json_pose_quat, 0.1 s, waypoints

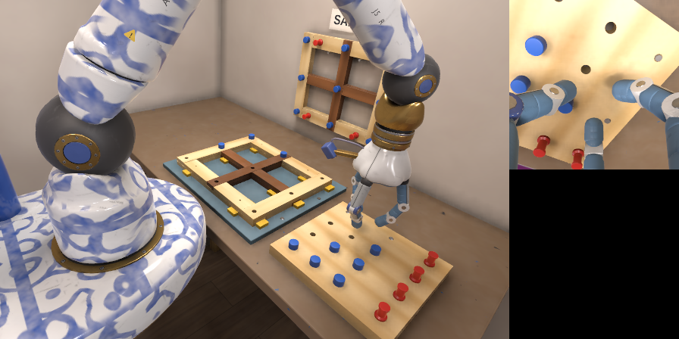R 441 -219 923, 0 1 -100, 100 0 0, 36, tips 0 -26 146, 23 13 146, -22 13 146. Base. Camera -27 -411 1276, 59 63 -51, 75 -65 6
{"arm": {"position": [0.441, -0.219, 0.923], "rotation": [0.004, -0.709, -0.706, -0.002], "gripper": 0.036, "thumb": [0.000, -0.026, 0.146], "index": [0.023, 0.013, 0.146], "middle": [-0.022, 0.013, 0.146]}, "base": [0.000, 0.000, 0.000]}

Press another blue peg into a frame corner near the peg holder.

{"arm": {"position": [0.429, -0.258, 0.911], "rotation": [0.002, -0.709, -0.706, 0.003], "gripper": 0.037, "thumb": [0.000, -0.025, 0.146], "index": [0.024, 0.014, 0.146]}, "base": [0.000, -0.001, 0.000]}
